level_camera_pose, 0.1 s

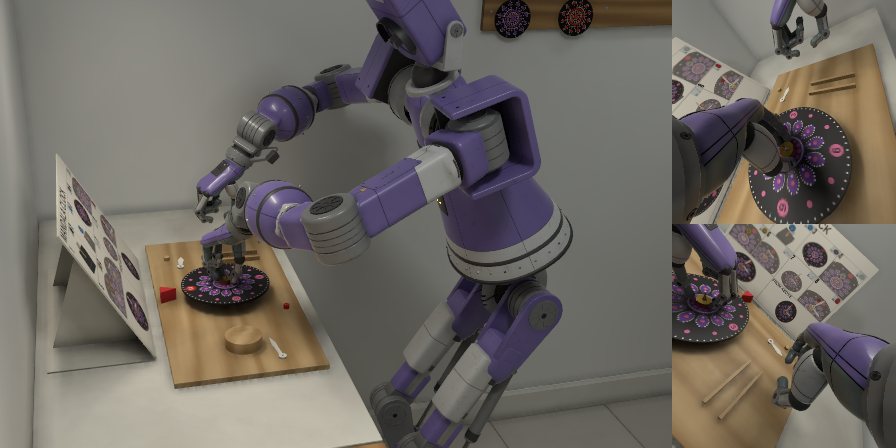R -239 835 1893, 0 100 0, -86 0 -51, 13, tips 17 27 106, 17 67 108, 6 44 74, -10 40 66. L -200 865 1694, 1 100 0, 79 -1 -62, 26, tips 15 -27 124, 24 -67 125, 7 -67 125, -10 -40 64. Base. Camera 921, 1 40 92, 100 -3 0
R440709723500600500414500449013t500500500i500500500m500500500r500500500 L450716674501600500579499438026t500500500i500500500m500500500r500500500 B500500500

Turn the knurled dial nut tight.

Rm500500501r500500501 L450716674500600500598500478025m500501500r500500502
